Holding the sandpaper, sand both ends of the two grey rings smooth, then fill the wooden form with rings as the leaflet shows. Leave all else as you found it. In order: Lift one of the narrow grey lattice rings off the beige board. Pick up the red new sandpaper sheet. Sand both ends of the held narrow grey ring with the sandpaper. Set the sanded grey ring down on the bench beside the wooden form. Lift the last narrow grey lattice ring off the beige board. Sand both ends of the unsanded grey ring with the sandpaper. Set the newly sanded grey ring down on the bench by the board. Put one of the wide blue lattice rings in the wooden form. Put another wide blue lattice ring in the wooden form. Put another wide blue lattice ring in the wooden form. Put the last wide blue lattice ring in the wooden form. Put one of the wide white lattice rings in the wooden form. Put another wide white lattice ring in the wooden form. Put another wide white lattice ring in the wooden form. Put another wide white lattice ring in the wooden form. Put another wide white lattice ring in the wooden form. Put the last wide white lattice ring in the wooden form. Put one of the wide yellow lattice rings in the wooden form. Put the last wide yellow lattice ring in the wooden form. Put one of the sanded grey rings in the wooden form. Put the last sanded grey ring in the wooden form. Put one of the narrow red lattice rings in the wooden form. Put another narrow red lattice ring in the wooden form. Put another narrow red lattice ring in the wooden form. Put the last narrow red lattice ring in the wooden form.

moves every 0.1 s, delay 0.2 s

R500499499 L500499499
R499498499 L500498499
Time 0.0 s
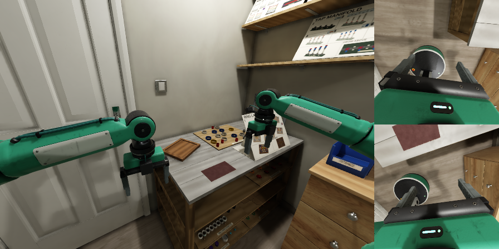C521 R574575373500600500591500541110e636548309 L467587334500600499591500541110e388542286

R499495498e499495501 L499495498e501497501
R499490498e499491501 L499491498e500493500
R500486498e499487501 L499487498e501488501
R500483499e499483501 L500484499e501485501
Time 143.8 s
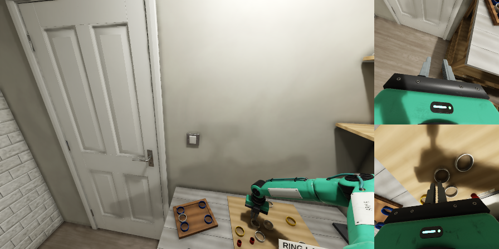C521 R599695382500600500587500450007e630580319 L416687296498573568600502501030e350612203

hold
hold
R500498498
hold
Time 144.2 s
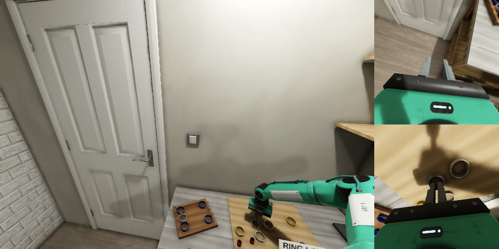C521 R600699382500600500586500450007e630581319 L416687295498573568600502501030e351612203

hold
R499499499
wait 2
R499498499
hold
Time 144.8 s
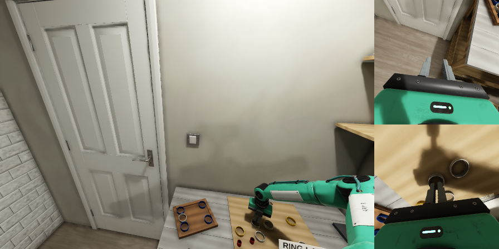C521 R600699382500600500586500450007e629581320 L416687295498573568600502501030e351612203

hold
R499506499
R499512499
R499515499e490507510
R499513499
R500508500
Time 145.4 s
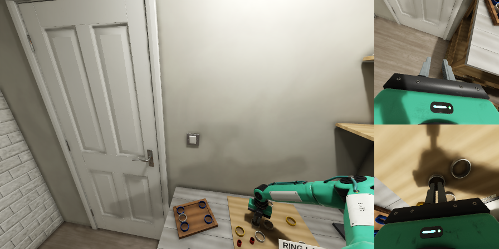C521 R600704382500600499586500450007e627583322 L416687295498573568600502501030e350612203

R500504498500500500518
hold
R500499499
hold
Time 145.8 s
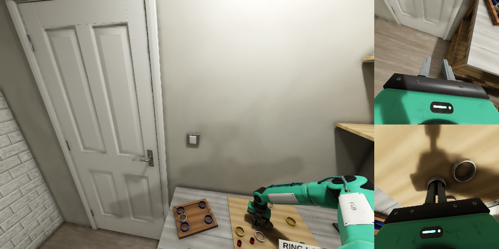C521 R600706382500600500586500450007e626584323 L416687295498573568600502501030e351612203

hold
R499499499
hold
hold
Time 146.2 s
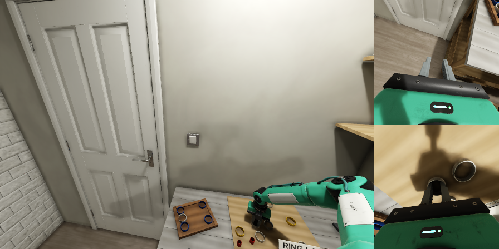C521 R600706382500600500586500450020e626584323 L416687295498573568600502501030e351612203

hold
R500490499
R499480499
R494468500
R486463502500499500500
R470472506500496500500
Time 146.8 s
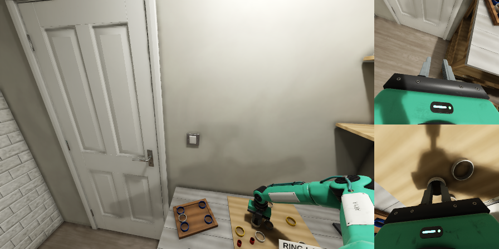C521 R599701382500600500586500450020e629581320 L416687295498573568600502501030e351612203

R456486509500493500500
R447496511500492500500e475506526
R445499511500492500500
R446499511500492500500
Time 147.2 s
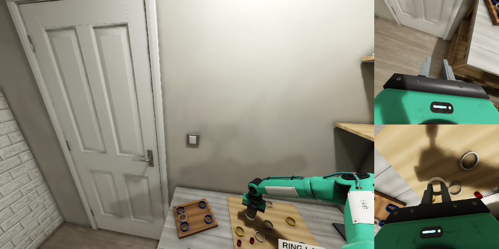C521 R586692385500600500590500455021e625580325 L416687296498573568600502501030e350612204

R448499509500492500500
R447499510500492500500
R447499510500492500500
R447499510500492500500e462508523
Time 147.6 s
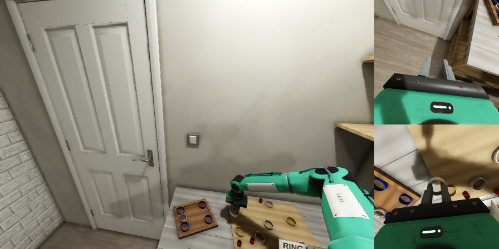C521 R561692391500600500595500468021e613584335 L416687295498573568600502501030e351612203

R447499510500492500500e460506522
R447498511501492500500
R447499511501492500500
R447499511500492500500
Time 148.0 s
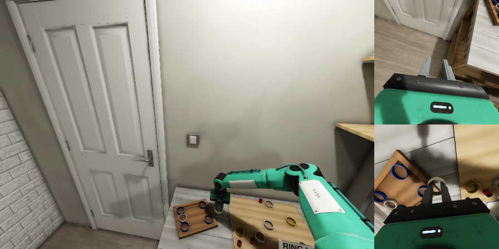C521 R539692395500600499598500479021e597587343 L416688295498573568600502501030e351612203

R447499510500492500500
R447499510500492500500e451507513
R449500510501492500500
R454505509501493501500
